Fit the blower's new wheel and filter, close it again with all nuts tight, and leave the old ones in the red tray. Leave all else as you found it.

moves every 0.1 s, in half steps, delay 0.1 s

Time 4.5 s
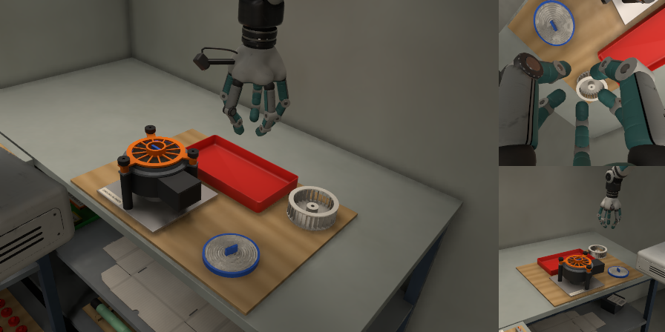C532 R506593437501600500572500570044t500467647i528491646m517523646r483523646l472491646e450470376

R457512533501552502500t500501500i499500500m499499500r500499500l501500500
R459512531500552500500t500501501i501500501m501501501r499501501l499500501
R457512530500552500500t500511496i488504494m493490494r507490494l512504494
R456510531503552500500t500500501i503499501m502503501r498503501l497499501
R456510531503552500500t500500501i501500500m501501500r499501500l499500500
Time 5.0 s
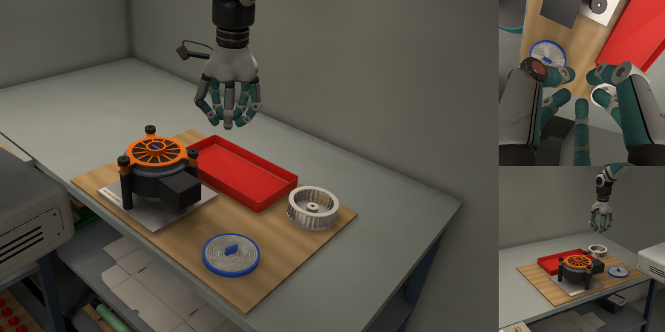C532 R494597446500600499596500528024t500477644i518494643m511515643r489515643l483494643e447472381

R457512530500552500500t500495503i510497504m506508504r494508504l490497504
R459514531500552500500
R457512533501552502500
R459510531501552502500
R459512531500552500500
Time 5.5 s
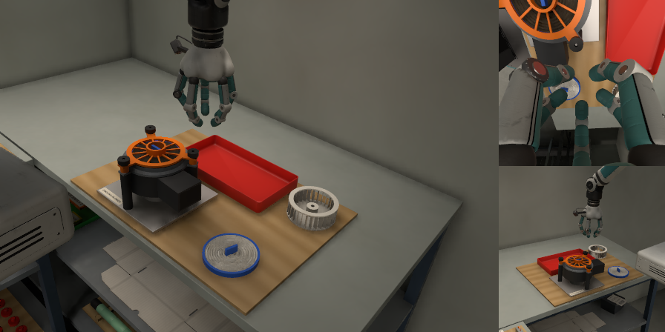C532 R482601456500600500598500479039t500472647i526492646m516522646r484522646l474491646e444473386

R457512530502552499500
R459512531503552500500
R459512531501552502500
R457512530500552500500
R456512531500552500500
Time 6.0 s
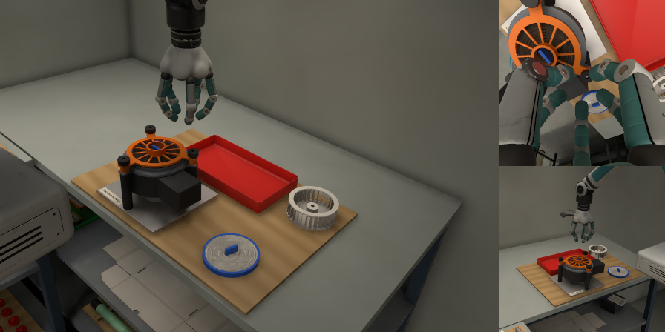C532 R470605466500600499573500432039t500472647i527491646m516522646r484522646l473491646e440477393

R459510531501554502500
R459512531501554502500
R457512530502552499500
R457512530502552499500
R457510530500552500500
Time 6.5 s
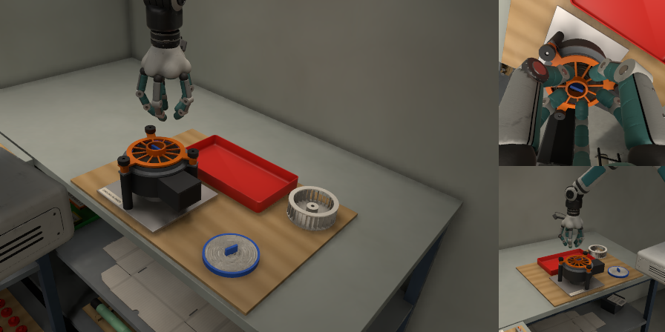C532 R458609475500600500532500405039t500472647i527491646m516522646r484522646l473491646e435481400

R459510531501550502500
R462510529501540502500
R465510524500528500500
R480506513500514500500
hold
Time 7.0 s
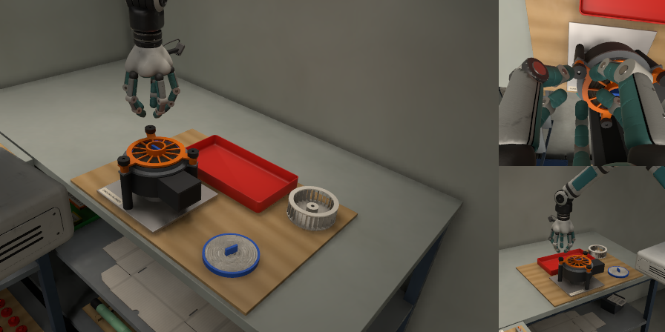C532 R448612483500600499501499400039t500472647i527491646m516522646r484522646l473491646e432485405

hold
R502496496
hold
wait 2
R501496494
hold
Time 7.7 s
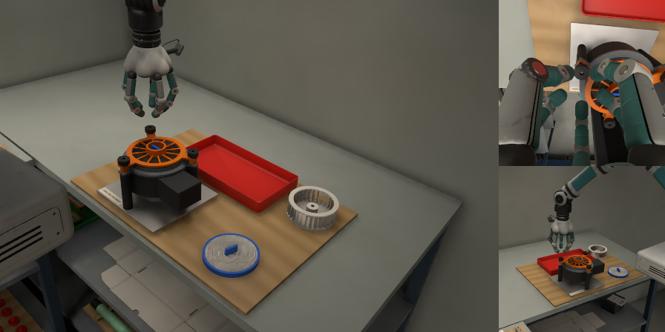C532 R449612483500600500501500400039t500472647i527491646m516522646r484522646l473491646e432485405

hold
hold
R500514497
R500532497
R498544497
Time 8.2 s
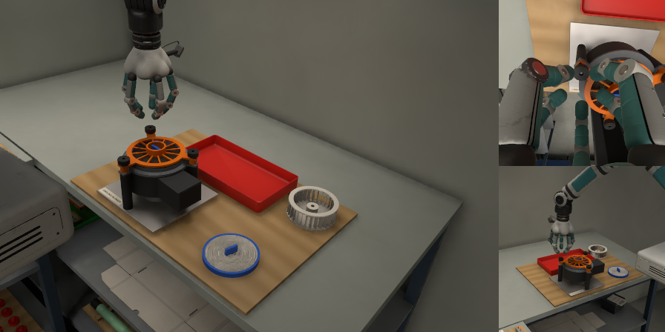C532 R449614482500600499501499400039t500472647i527491646m516522646r484522646l473491646e432485405

R498544497
R499538496
R500526497502502499500
R500512497
hold
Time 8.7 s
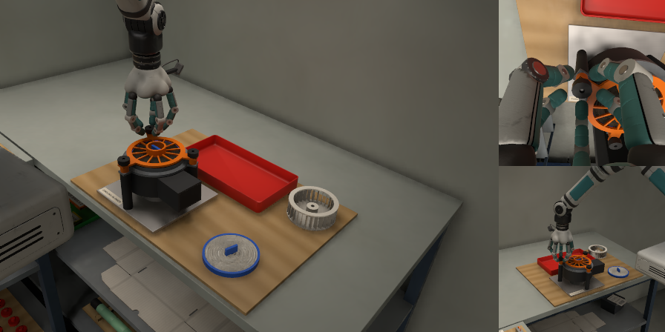C532 R448624482500600500500500400039t500472647i527491646m516522646r484522646l473491646e433491410

hold
R500498497
Rt500502499i499500500m500499500r501499500l501500500
Rt500506499i496501500m497496500r503497500l504501500
Rt500509500i492502500m495494500r505494500l508502500
Rt500510500i490503500m494492500r506492500l510503500
Rt500502499i496501498m498497498r502496498l504501498
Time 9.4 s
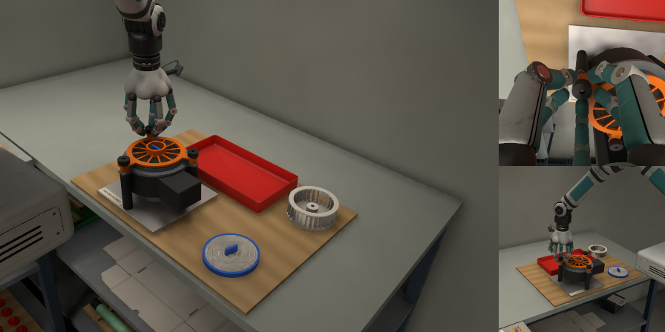C532 R448624482500600500500500400025t500481647i520493647m512517647r488517647l480493647e433491410

Rt500506497i490503495m494491495r506491495l510503495
Rt500511493i485505491m490486490r510486490l515505491
Rt500514493i483506490m489485490r512484489l517506490
R500496497501498502500
R500496497501486502500t500512493i485506491
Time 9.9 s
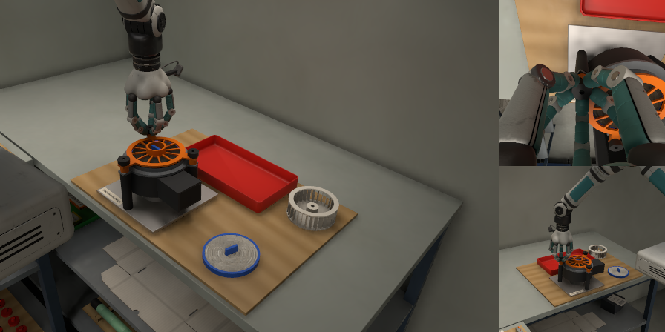C532 R448625482500600500500500400020t500482645i516494644m510515645r490515645l484494644e433491410

R500496497500472500500r510484490
R500496497500460500500
R500496497500452500500
R500496497500446500500
R500496497500440500500
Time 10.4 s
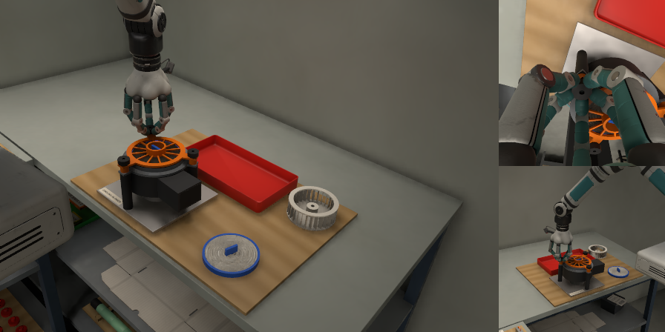C532 R448624482500600500533500405020t500482645i516494644m510515645r489515645l484494644e433491410

R500496497500432500500
R500496497500424500500i485505491m492485490r510484489
R500496497500412500500
R500496497501402502500
R500496497501398502500
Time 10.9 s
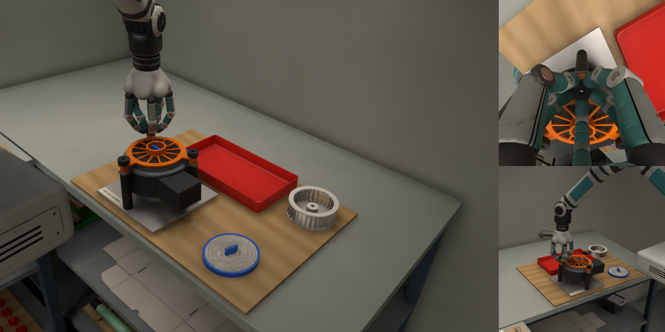C532 R448624482500600500591500459020t500482645i516494644m510515645r489515645l484494645e433491410

R500496497500396500500
R500496497500396500500
R500496497500396500500
R500496497500396500500
R500496497500396500500
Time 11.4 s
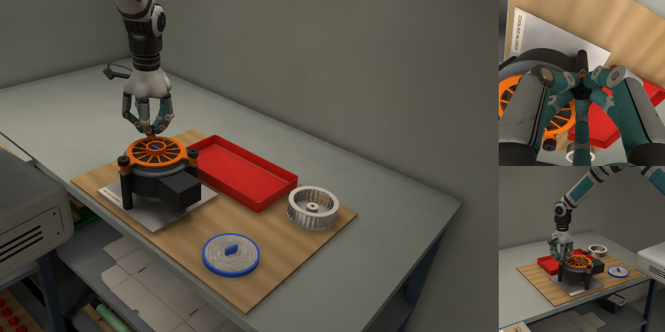C532 R448624482500600499590500544020t500482645i516494644m510514645r489515645l484494645e433491410

R502496499500400500500
R502496499500432500500
R500496497501472502500
hold
Rt500513493i486505492m492486491r509484489
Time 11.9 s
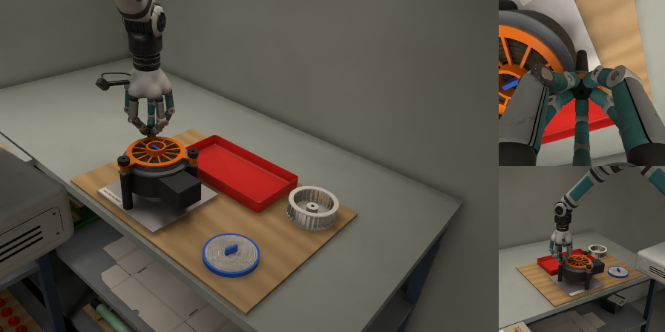C532 R448624482500600500550500587020t500482645i516494644m510514645r489515645l484494645e433491410

Rt500511494i488504493m493488493r508486491l514505492
Rt500505497i495502497m497495497r504494496l506502497
Rt500499500i500501500m500500499r501500500l499500500
Ri501500500m500501500r500501500
R500496497
Rt500499500i501500500m501500500r500501500l500500499
Rt500498500i502499500m502501500r499501500l498500500
Rm502502499r499502499
Rm501501500l499500500
Rt500499500i502500500m501502500r499502500l499499500
R500498497500502500500t500498500i503500501m501502501r498502501l498499501
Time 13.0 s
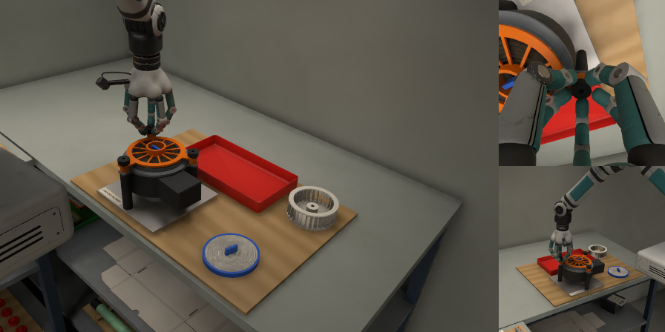C532 R448624482500600500550500587028t500478646i520492645m513517645r487518645l480493645e433491410

R500498497500536500500i503500501m502502501l497499501
R500498497500578500500t500498500m501502501
R500498497500600500500t500499501i502500501r499501501l498500501
R500498497500604500500m501501501
R502498496500606500500
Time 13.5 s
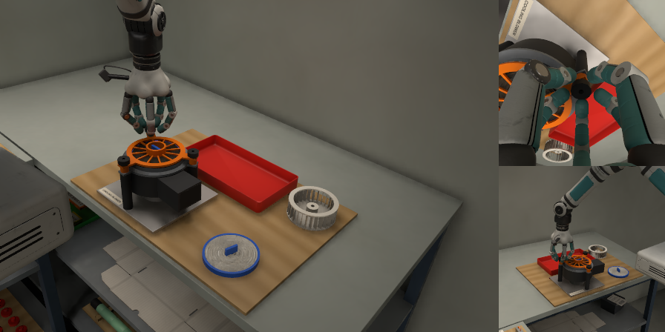C532 R448624482500600500593500537033t500475647i523492646m514520646r486520647l477492646e433491410

R502498496500606500500
R500498497500606500500
R500498497500606500500
R500498497500606500500
R500498497502606499500
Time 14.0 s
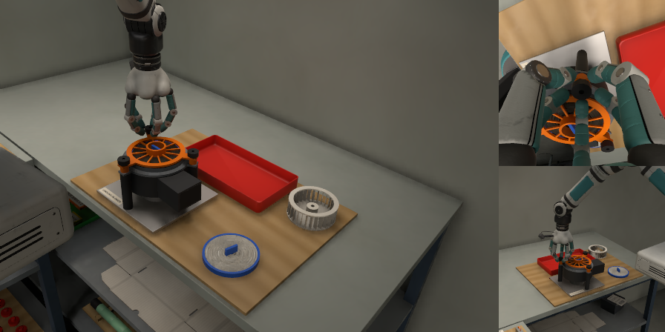C532 R448624482499600500587500450034t500475647i523492647m515520647r485520647l477492647e433491410

R500498497502606499500
R500498497500606500500
R500498497500606500500
R500498497500580500500
R500498497500536500500
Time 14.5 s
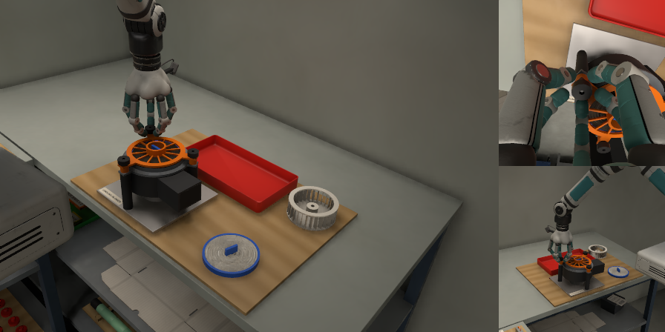C532 R448624482500600500508500400034t500475647i523492647m515520647r485520647l477492647e433491410

R500498497500508500500
hold
Rt500501500
Rt500504500i496501500m498497500r502497500l504501500
Rt500506500i495501500m497496500r503496500l505502500
Rt500506500i495502500m497496500r503495500l505502500
R500496497500498500500t500505500i495502500m497496500r503495500l505502500
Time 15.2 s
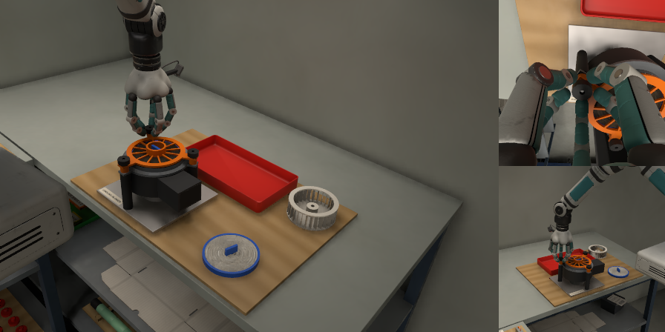C532 R448624482500600500500500400028t500479647i521493647m513518647r487518647l479493647e433491410

R500496497500488500500t500501499i499501499m499499499r501499499l501500499
R500498497500474500500t500505497i493502496m496494496r505494496l507502496
R500498497500448500500t500509494i487504492m492489492r509489492l513504492
R500496497501418502500t500512494i484504491m491487492r511487491l516506491
R500496497501400502500t500511494l515505492
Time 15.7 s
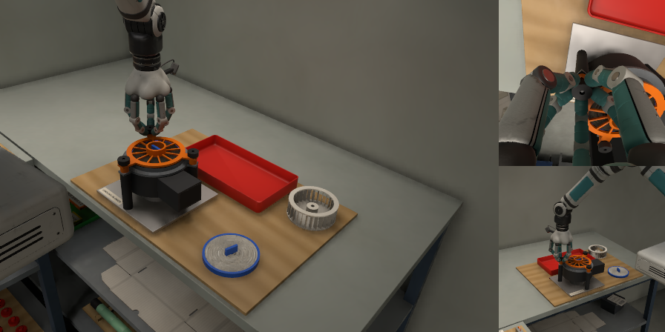C532 R448624482500600499521499402020t500483646i518495646m511515646r488515646l483494646e433491410

R502496496502394499500l514505492
R502496496502392499500
R500496497500394500500i486505492r511488491
R500496497500394500500
R503496498500392500500
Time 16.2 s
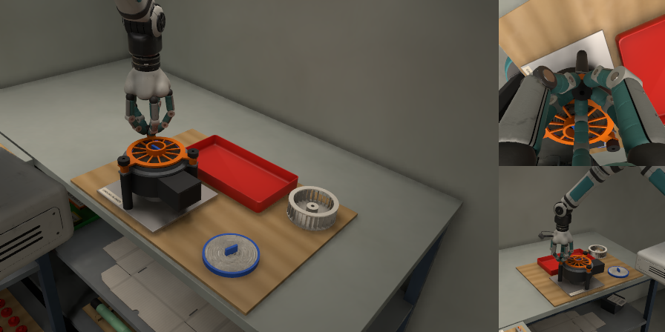C532 R448624482500600500592500462019t500483646i517494646m511515646r488514646l483495646e433491410

R503496498500392500500
R502496499500394500500
R502494499500394500500
R502494499500394500500
R502496499500394500500
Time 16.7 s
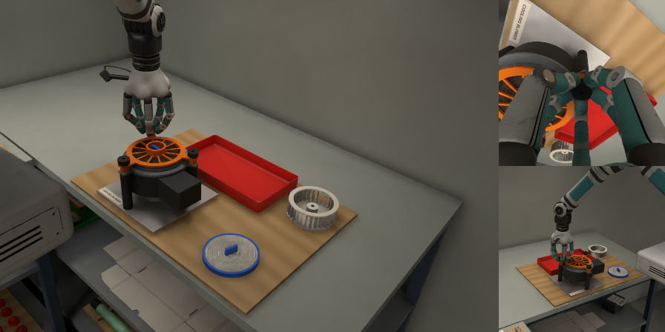C532 R448624482500600500582500557019t500483646i517494646m511514646r488514646l483495646e433491410

R502496499500394500500
R502494499500394500500
R502494499500392500500
R502496499500392500500
R502494499501394502500
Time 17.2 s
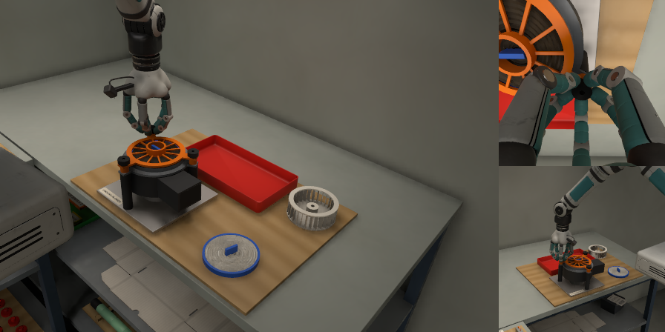C532 R448624482500600499487501599019t500483646i517494646m511514646r489514646l483495646e433491410

R500494500501394502500
R500496500500394500500m492488492r512489491l514504492
R500494500502394499500
R499494498502392499500
R499494498500392500500
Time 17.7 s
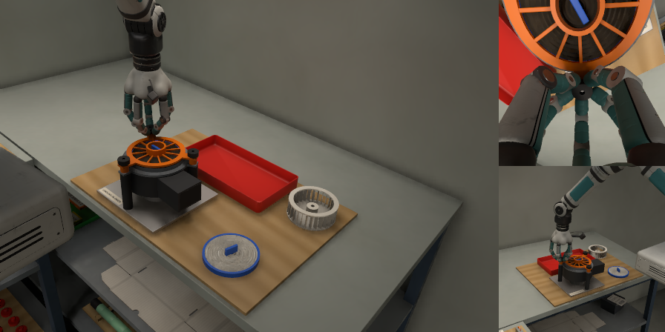C532 R448624482500600500415500552019t500483646i517494646m511514646r489515646l483495646e433491410

R499494498500394500500
R500494497500394500500
R500494497500394500500
R500496497500394500500
R500494497501392502500
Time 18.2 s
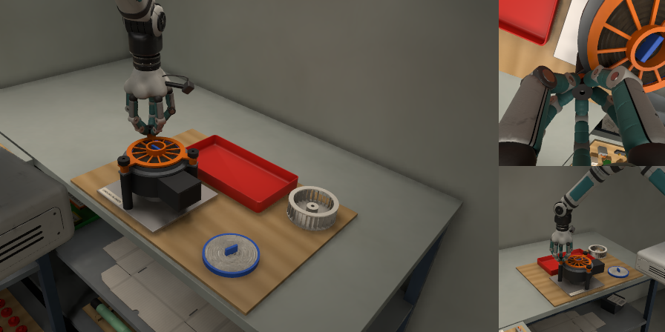C532 R448624482500600500415500448019t500483646i517494646m511514646r489515646l483495646e433491410

R500494497501400502500
R500496497500438500500
hold
R500494497500496500500
hold
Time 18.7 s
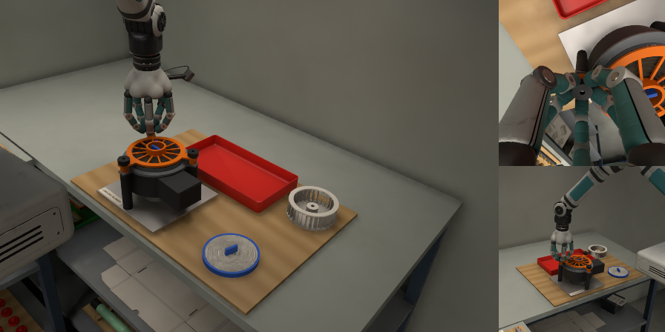C532 R448624482500600500457500410019t500483646i517494646m511514646r489515646l483495646e433491410

hold
Rt500508496i489504494m493491494r509491494l511502494
R500496497502502499500t500503499i496502498m498497498r503497498l504501498
Rt500499500i501500500m501500500r500501500l499500500
R500496497500508500500
R500496497501544502500m500501500r500500499
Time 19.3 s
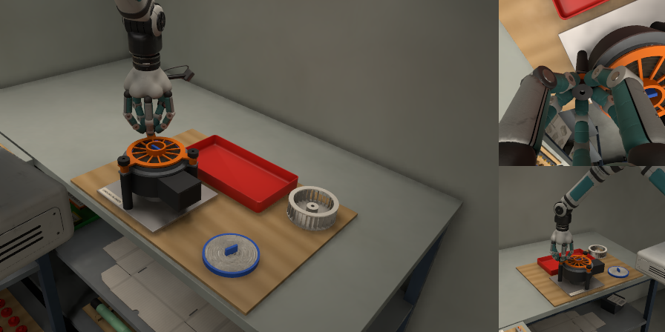C532 R448624482500600500457500410022t500482646i518494646m512515646r488516646l482494646e433491410

R500496497501582502500t500499499i500500499r500500499l499499499
R499498496500600500500t500497500i502499500m501502500r498502500l497499500
R500498497500604500500t500495500i504499500m501503499r497504500l496498500
R500498497500606500500t500496500i503499500r497503500l497499500
R500498497500606500500m501502500r499501500l498499500
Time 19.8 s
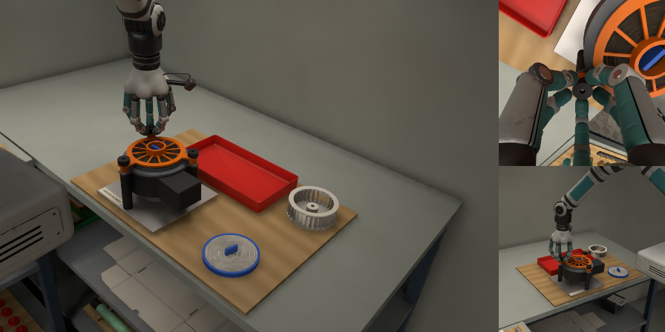C532 R448624482500600500405500468029t500478646i521493646m514518646r486519646l479493646e433491410

R500498497500604500500i501500500r499501500
R500498497500604500500t500499501i501500501l499500501
R500498497500604500500i501500501m500501501r500501501l499500501
R500498497500604500500
R502498496500604500500i501500500
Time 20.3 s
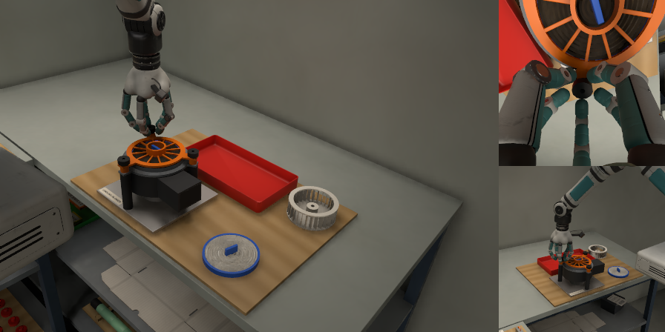C532 R448624482500600500415500553033t500476647i523492647m514519646r485520646l477493646e433491410

R502498496500604500500
R500498497500604500500
R500498497501604502500
R500498497503604500500
R500496497500604500500
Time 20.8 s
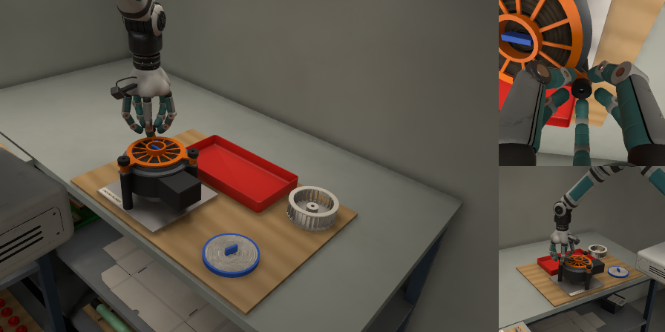C532 R448624482500600500496500600034t500475647i524492647m514520647r485521647l476493647e433491410

R499496496500604500500
R500498497500604500500
R500498497500604500500
R500498497500604500500
R500498497500604500500
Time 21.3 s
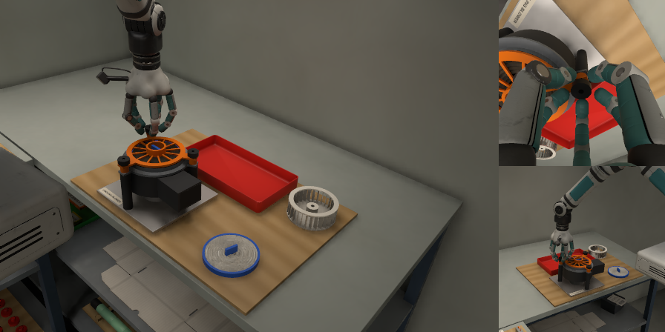C532 R448624482500600499581500559034t500475647i524492647m514520647r485521647l476493647e433491410

R500498497500604500500
R500498497502604499500
R500498497502604499500
R500496497500604500500
R502496496501604502500
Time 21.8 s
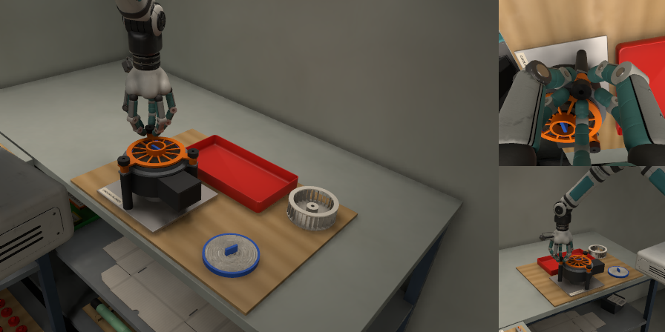C532 R448624482500600500594500467034t500475647i524492647m514520647r485521647l476493647e433491410

R502498496502604499500
R500498497500604500500
R499498498500604500500
R500498497500596500500
R500498497500558500500
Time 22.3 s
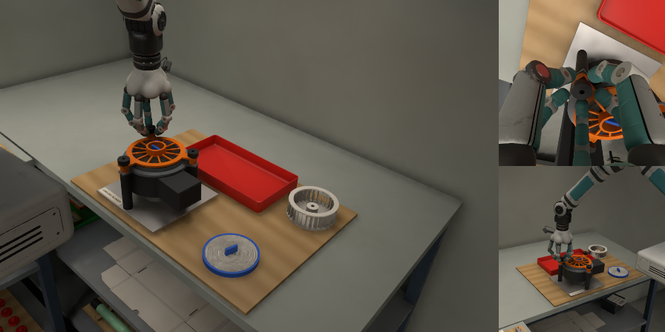C532 R448624482500600500525500403034t500475647i524492647m514520647r485521647l476493647e433491410

hold
hold
Rt500501500i499500500m500499500r500499500
Rt500505500i496501500m497496500r502496500l504501500
Rt500506500i495502500r503495500l505501500
Rt500506500i495502500m497495500r504495500l505501500
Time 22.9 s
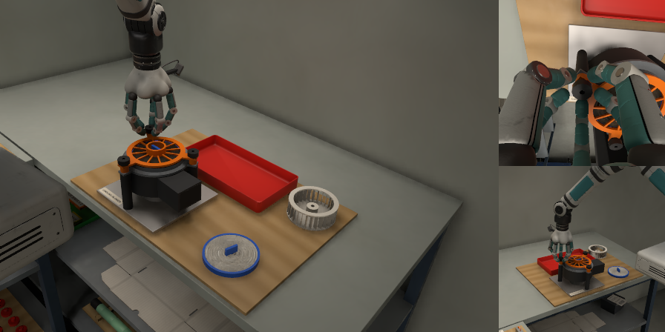C532 R448624482500600500500500400031t500477647i523492647m514519647r486519647l477493647e433491410

R500498497502496499500t500504500i495502500m497496500r504495500l505502500
R500498497502482499500t500502498i497501498m497496498r502497498l503501498
R500498497500464500500t500506496i493502495m494492494r505493494l508503495
R500498497500436500500t500510494i488504492m491488491r509489491l512504492
R500496497500410500500i488504493m491488492l512505493
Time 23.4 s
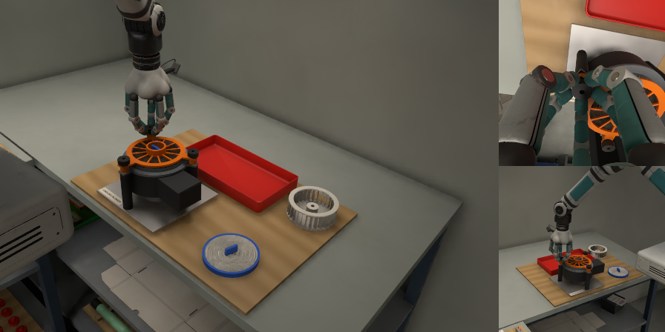C532 R448624482500600500520500402021t500482646i517495645m511515646r488515646l483493646e433491410

R500494497500396500500t500510495i488503494m491487492r510489492l512506493
R500494497500392500500i487503493m491487491l513507492
R500494497501394502500
R502494496500394500500i487502493
R502494496500394500500
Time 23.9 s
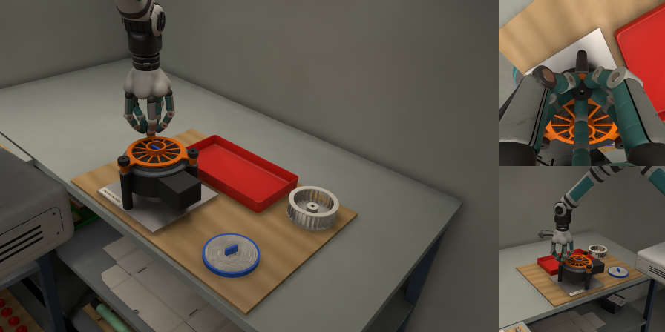C532 R448624482500600500588500452020t500483646i517495645m511515646r489514646l483493645e433491410

R500494497500392500500
R502494499500392500500
R502494499500394500500
R502494499500394500500
R502494499500394500500
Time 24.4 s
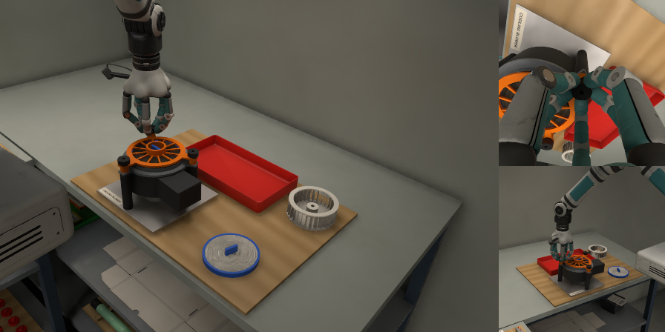C532 R448624482500600500583500556020t500483646i516495645m511515646r489514646l483493645e433491410

R502494499500394500500r511489492l512508492
R502494499500394500500
R502494499500392500500
R502494499500392500500
R502494499500394500500
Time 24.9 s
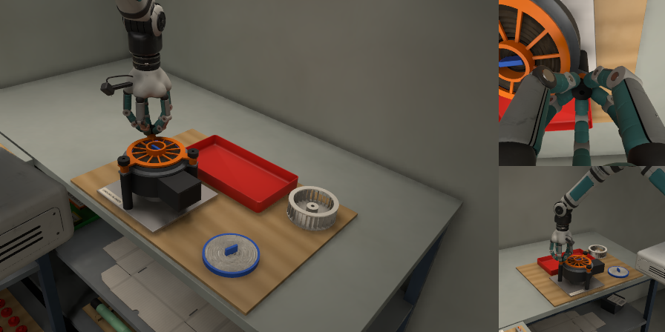C532 R448624482500600499508501600020t500483646i517495645m511514646r489514646l483494645e433491410

R502494499500394500500
R502494499503394500500
R500494500503394500500
R500494500500392500500
R500494500500392500500
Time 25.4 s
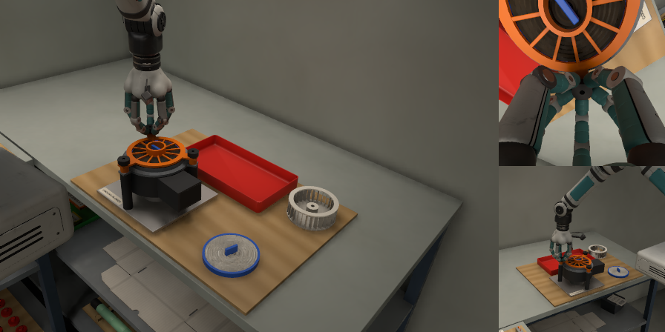C532 R448624482500600500415500553020t500483646i517495645m512514646r490514646l483494645e433491410

R499494498500394500500
R500494497502394499500t500511494i487502493m489488491r509489492l512507493
R500494497502394499500
R500494497500394500500
R500494497500394500500
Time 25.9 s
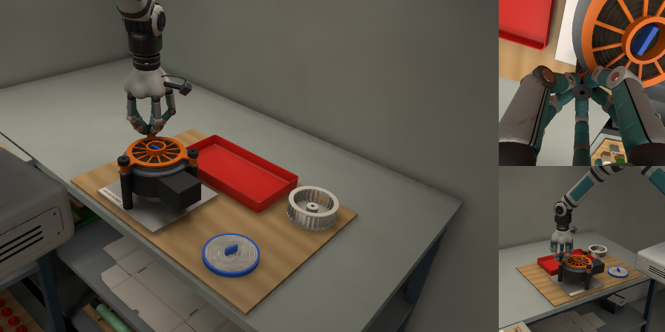C532 R448624482500600500406500467020t500483646i517494645m511515646r489514646l483494645e433491410

R500494497500392500500
R500494497500412500500
R500494497501456502500
R500494497501488502500
hold
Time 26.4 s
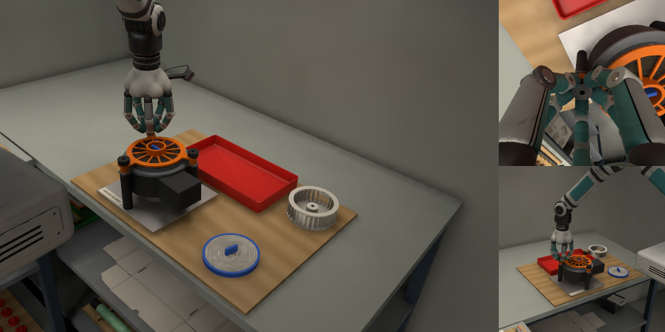C532 R448624482500600500457500410020t500483646i517495645m511515646r489515646l483494645e433491410

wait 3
R500492497
hold
hold
Rt500506497i493501497m493493495r506493496l507504496
Rt500501500i499500500m499499500r501499500l501500500
R500492497500502500500t500499500i501500500m501500500r500501500l499500500
R500494497500510500500m500500499r500500499
R500496497500544500500t500499499i500500499m500500499r500500499l499500499
